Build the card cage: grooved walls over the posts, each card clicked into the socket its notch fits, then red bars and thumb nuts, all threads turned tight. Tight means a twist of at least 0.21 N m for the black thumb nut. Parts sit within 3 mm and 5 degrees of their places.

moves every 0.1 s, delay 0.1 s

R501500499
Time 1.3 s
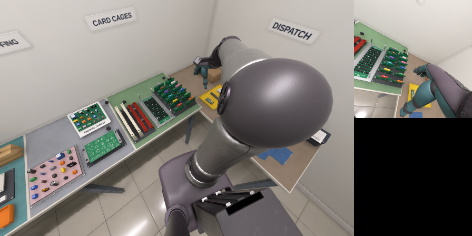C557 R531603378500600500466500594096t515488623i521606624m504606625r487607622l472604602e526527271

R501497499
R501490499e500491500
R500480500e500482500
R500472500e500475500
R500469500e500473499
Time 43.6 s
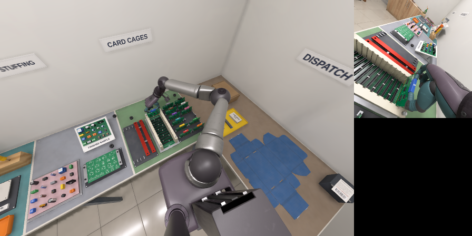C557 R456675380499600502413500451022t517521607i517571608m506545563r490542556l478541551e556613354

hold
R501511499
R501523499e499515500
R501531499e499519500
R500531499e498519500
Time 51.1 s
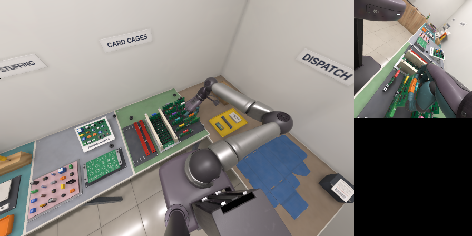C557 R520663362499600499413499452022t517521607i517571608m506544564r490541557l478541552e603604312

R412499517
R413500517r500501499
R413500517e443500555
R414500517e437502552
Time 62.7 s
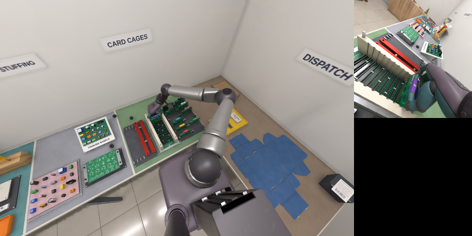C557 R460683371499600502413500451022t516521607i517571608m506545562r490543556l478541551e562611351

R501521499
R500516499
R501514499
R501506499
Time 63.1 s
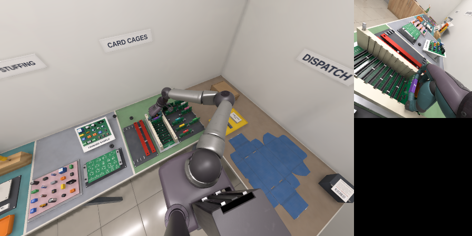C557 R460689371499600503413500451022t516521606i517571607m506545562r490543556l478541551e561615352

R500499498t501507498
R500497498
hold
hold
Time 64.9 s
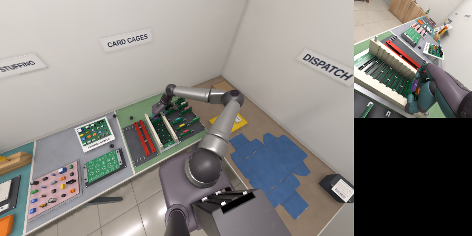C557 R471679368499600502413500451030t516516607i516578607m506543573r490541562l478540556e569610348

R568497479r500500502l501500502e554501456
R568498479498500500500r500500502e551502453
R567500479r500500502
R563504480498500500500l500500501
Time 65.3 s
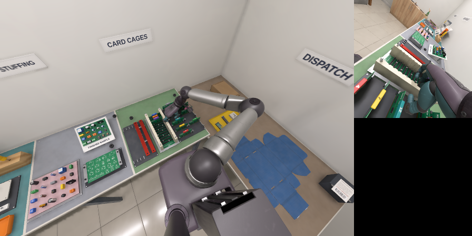C557 R493678361498600501412499452030t516516607i516578607m506544574r490541564l479540559e587609334

R548513484r500499501l500499501
R531520489
R515518494
hold
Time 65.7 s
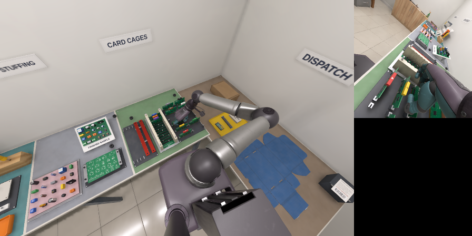C557 R508684357498600499412498452030t516516607i516578607m506544574r490540566l478539560e598611321

hold
hold
hold
R500505499
R500510499
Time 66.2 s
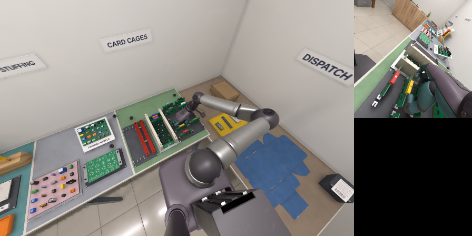C557 R509685356498600499412498452030t516516607i516578607m506544574r490540566l478539560e598611320

R499514499
R499514500t501505499i501495500e499511502
hold
R500505499t501505500i501495500
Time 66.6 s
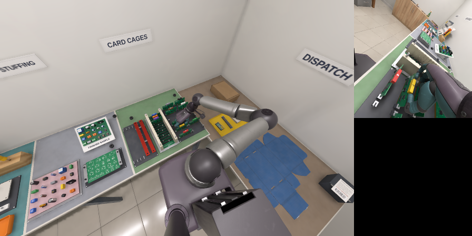C557 R508689357498600499412498452026t516518606i516576607m506544574r490540566l478539560e598614321

Rt500503500i500496500
Rt500499500i499500500
Rt500501500i500497499m500500499l500500499
Rt500503499i501495498m500500497r500500497l501500497
Rt500505499i501493498
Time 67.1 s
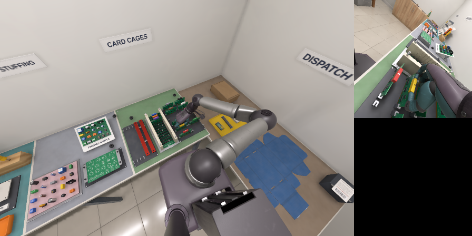C557 R509689357498600499412498452023t516520606i517573607m506544574r490540566l478539559e598614321

R500498499m500500497r500500497l501501497
R500486499t501507499i501493498m500500497r500500497l501501497
R500472499m500500497
R499453499m500500497r500500497l500500498e502477495
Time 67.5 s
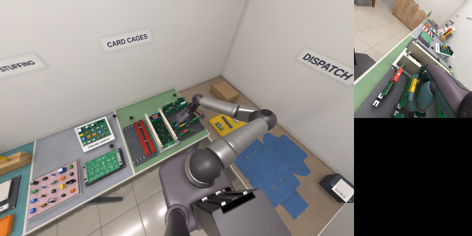C557 R509687356498600499412498452022t516521606i517572607m506544570r490540561l479540555e598612320

R497441499m500500497r500500497l500500498e501472495
R485438502
R469444505m500500497r500501498l500501498
R449462510
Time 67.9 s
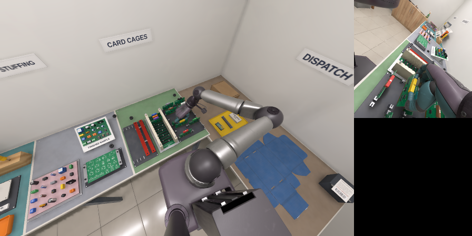C557 R507672357498600500412498452022t517521606i517572607m506544566r491540559l479540553e598605320

R433480513e458490548
R424493515m500501498r499501499l500501499
R421498516
R426500515
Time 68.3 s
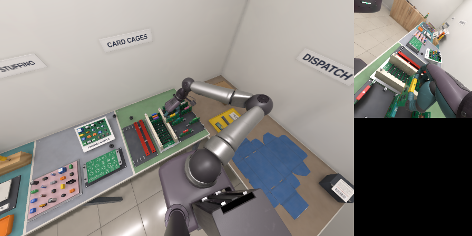C557 R489662361499600499412499452022t517521606i517572607m506544564r490541557l479541552e586600333

R434502512t500507498r500502499e448504538
R452508508e461509527
R470515505e475511517
R485521502
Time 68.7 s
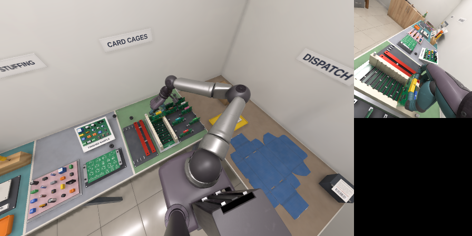C557 R467663365499600499412499452022t517521606i517572607m506545563r490543556l478541551e570600346

R494522501
R499516499
hold
R501503499
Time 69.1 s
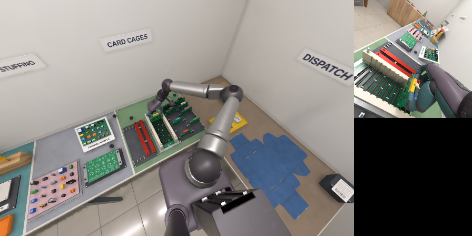C557 R463670366499600499412498452022t517521606i517572607m506545563r490543556l478541551e566604349

hold
hold
hold
R500501499499500499500
R500502500498500498500
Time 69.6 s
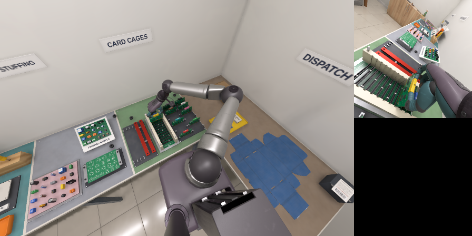C557 R463671366498600499412498452022t517521606i517572607m506545563r490543556l478541551e566604349

R499503500497500497500
R499504500498499496500
R499506500
R500507499499500498500
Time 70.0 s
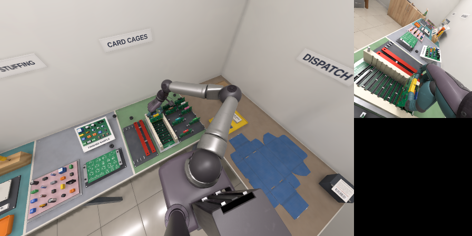C557 R463672366501600497412500452022t517521606i517572607m506545563r490543556l478541551e564604350

R501508499
R501508499
R500506499
hold
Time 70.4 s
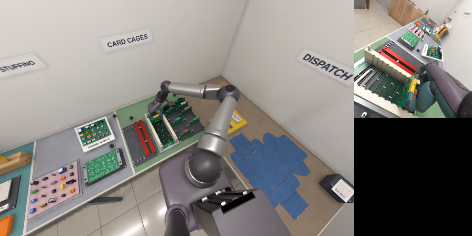C557 R463675366503600496412501452022t516521606i517572607m506545563r490543556l478541551e563604351

R500501499
hold
hold
R500511499
R500522499
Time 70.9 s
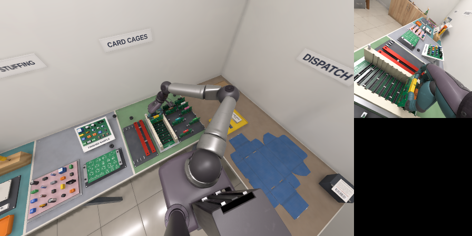C557 R463676366503600496412501452022t516521606i517572607m506545563r490543556l478541551e563605351

R500530499e497520503
R501530499
R501526498
R501521499
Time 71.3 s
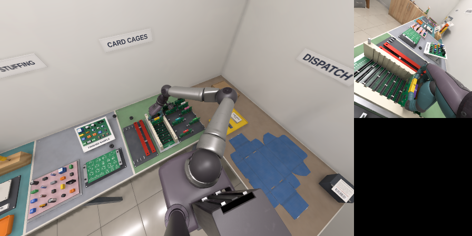C557 R463684366503600496412501452022t516521606i517572607m506545563r490543556l478541551e562610351

R500517499
R500513499
R500505499
R500498498
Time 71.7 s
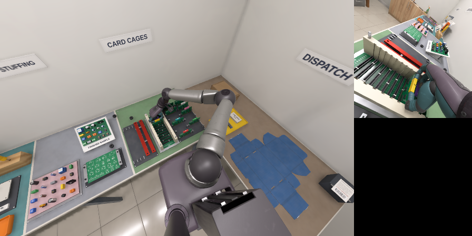C557 R462689367503600496412501452022t516521606i517572606m506545563r490543556l478541551e561613352

R500496498
hold
hold
hold
